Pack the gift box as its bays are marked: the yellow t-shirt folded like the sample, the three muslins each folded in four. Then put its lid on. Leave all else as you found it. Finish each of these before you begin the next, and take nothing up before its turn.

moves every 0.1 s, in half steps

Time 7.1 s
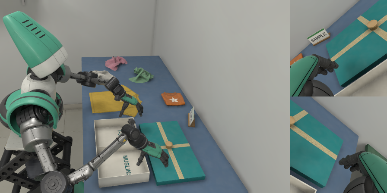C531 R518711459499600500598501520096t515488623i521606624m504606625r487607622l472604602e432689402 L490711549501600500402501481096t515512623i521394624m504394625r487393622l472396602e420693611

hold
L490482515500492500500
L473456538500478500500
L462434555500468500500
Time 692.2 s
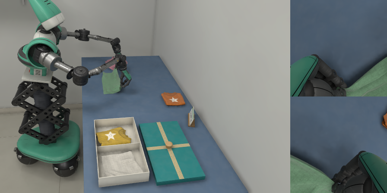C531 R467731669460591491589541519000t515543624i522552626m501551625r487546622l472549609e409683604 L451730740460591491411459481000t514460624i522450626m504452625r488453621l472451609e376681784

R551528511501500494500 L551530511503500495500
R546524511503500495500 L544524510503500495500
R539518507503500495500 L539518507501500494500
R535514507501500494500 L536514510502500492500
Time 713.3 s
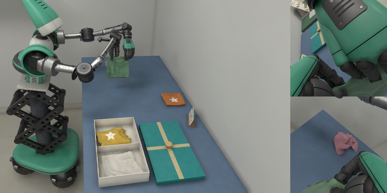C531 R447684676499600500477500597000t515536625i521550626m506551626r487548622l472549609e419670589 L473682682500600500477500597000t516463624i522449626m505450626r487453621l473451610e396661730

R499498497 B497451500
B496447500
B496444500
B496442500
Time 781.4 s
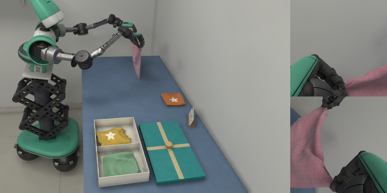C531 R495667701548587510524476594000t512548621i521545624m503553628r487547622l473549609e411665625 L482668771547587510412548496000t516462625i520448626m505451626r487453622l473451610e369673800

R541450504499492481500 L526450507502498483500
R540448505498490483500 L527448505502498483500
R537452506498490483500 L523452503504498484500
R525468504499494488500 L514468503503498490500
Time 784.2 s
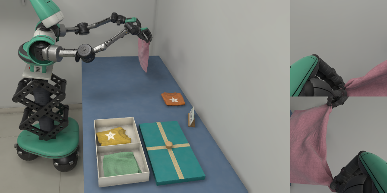C531 R510656702563576514511473596000t512549621i521545624m503553629r487547622l473549609e412659636 L493656774563576514423564496000t516462625i520448626m505451626r487453622l473451610e373671796

R520508497501500494500 L516504508502500492500
hold
L504500502
hold
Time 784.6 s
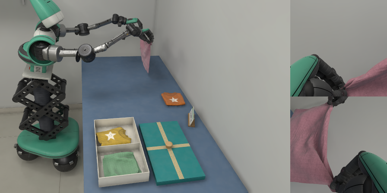C531 R512657702565575515510472595000t512549621i521545624m503553629r487547622l473549609e413660637 L495657776565574515425567497000t516462625i520448626m505451626r487453622l473451610e373672796

hold
hold
hold
hold
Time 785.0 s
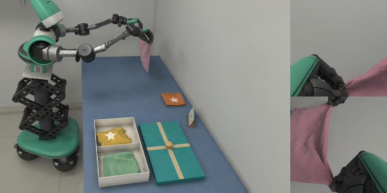C531 R512657702565575515510472595000t512549621i521545624m503553629r487547622l473549609e413660637 L495656776566574515425567497000t516462625i520448626m505451626r487453622l473451610e373672796

hold
hold
hold
hold
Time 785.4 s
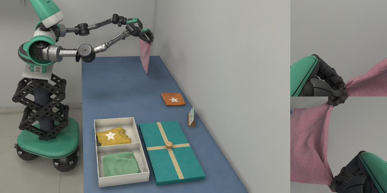C531 R512657702565575515510472595000t512549621i521545624m503553629r487547622l473549609e413660637 L495656776566574515425567497000t516462625i520448626m505451626r487453622l473451610e373672796

hold
hold
hold
hold
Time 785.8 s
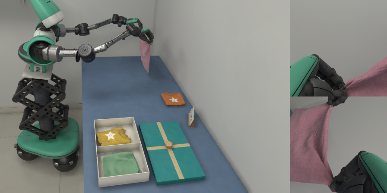C531 R512657702565575515510472595000t512549621i521545624m503553629r487547622l473549609e413660637 L495656776565574515425567497000t516462625i520448626m505451626r487453622l473451610e373672796

hold
hold
hold
hold
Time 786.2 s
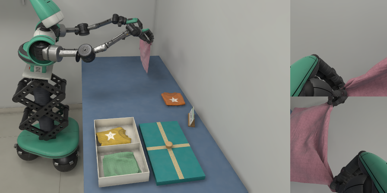C531 R512657702565575515510472595000t512549621i521545624m503553629r487547622l473549609e413660637 L495656776565574515425567497000t516462625i520448626m505451626r487453622l473451610e373672796

hold
hold
hold
hold
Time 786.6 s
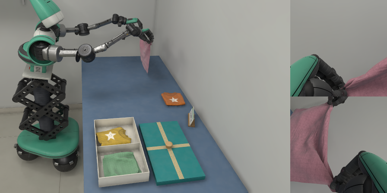C531 R512657702565575515510472595000t512549621i521545624m503553629r487547622l473549609e413660637 L495656776565574515425567497000t516462625i520448626m505451626r487453622l473451610e373672796

hold
R491522495 L491528500e488510514
R484544492501500498500e495536454 L482558500
R479560489 L478578502
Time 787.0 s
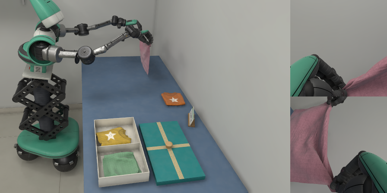C531 R511662701565574515511472595000t512549621i521545624m503553629r487547622l473549609e412663633 L494662776565574515425567497000t516462625i520448626m505451626r487453622l473451610e371675798

R474556489 L476572499
R457560486501500503500 L461570493500500504500
R440560484499500506500t508529482 L445564489499500506500
R430560483499500506500 L435562486499500506500
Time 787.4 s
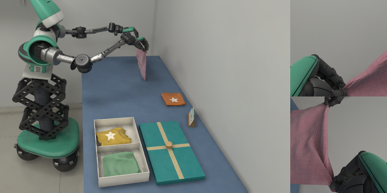C531 R503674698564575515511472595000t512549621i521545624m503553629r487547622l473549609e409673621 L486677774564575515424565497000t516462625i520448626m505451626r487453622l473451610e364683803

R427562484499500506500 L432562484499500506500
R427564484498500508500 L432562484498500508500
R429562485498500508500 L433562485498500508500
R430560483499498506500e463516442 L435558486498500508500e453516525
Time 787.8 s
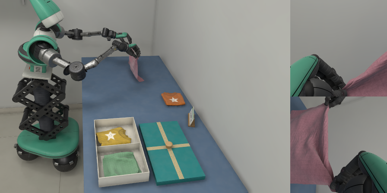C531 R488687695561578514512473596000t512549621i521545624m503553629r487547622l473549609e402679608 L472689771561578514421562496000t516462625i520448626m505451626r487453622l473451610e354689808

R430558483499498506500 L433554485e453512525
R430556483499500506500 L433552485499500506500e454510523
R432556484499500506500 L434554483499500506500
R433556485499500506500 L434554483499500506500
